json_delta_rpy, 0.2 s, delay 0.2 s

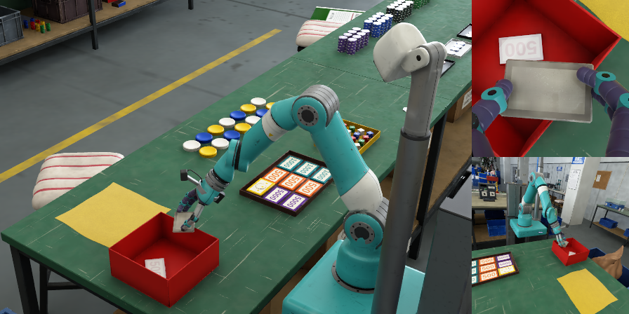R 512 127 951, 47 41 -79, 66 -75 0, 63, tips 0 -41 122, 10 29 123, -10 43 123. Camera -377 1201 1973, 48 -71 -52, -82 -57 2

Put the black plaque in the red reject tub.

{"arm": {"position": {"x": 9.7, "y": 30.7, "z": -25.7}, "rotation": {"roll": 0.2, "pitch": 0.5, "yaw": 2.9}, "grip": 0.45}}
